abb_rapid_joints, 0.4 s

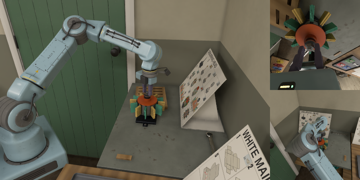R joints -24 52 -66 91 25 84 103, 594 -126 152, 0 0 -100, 3 -100 0, 29. Torso joints 479. Camera 63 -749 606, 52 71 -47, 81 -59 -1
MoveAbsJ [-23.8,52.0,-65.7,90.7,25.3,83.7,102.9], vmax, fine, tool0;
g_MoveTo 29.0;
Set_torso [479.4];

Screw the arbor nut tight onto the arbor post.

MoveAbsJ [-17.3,45.0,-49.7,88.7,15.9,75.0,63.5], vmax, fine, tool0;
